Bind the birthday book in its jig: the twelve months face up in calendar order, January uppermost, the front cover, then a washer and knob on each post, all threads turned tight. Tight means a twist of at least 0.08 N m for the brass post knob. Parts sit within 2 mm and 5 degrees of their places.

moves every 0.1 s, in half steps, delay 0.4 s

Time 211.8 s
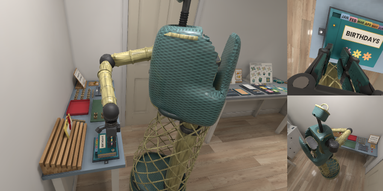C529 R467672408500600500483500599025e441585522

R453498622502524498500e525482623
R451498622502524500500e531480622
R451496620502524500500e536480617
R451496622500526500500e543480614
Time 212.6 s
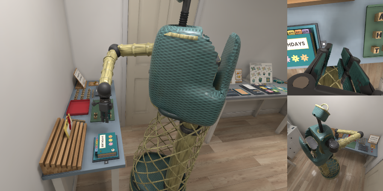C529 R447667458500600500518500598025e448576574

R451500620500524500500e560482586
R453500620500524502500e561484578
R451500622502526502500e559484570
R451500620502526500500e558486564
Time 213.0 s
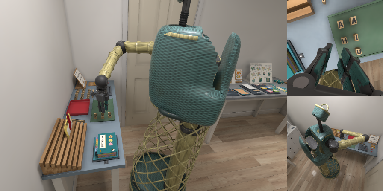C529 R437667485500600500536500593025e460572598

R451498620500524500500e556488556
R451498622500524500500e555488552
R451500620500524500500e550492543
R451502620502524500500e547492540
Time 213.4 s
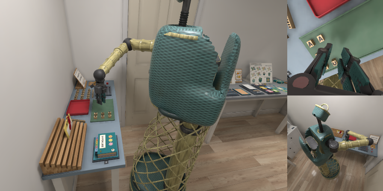C529 R426667512500600500553500585025e473569615

R451500620502524502500e541494532
R451502620502524502500e539496529
R453502620500526500500e533498524
R453504620500526500500e528502519
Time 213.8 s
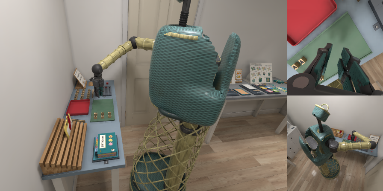C529 R415666539500600499568500573025e485567627

R451504622502524502500e521500514
R451504620502524502500e514500509
R450504618500524500500e505504503
R451504620500524502500e500508500
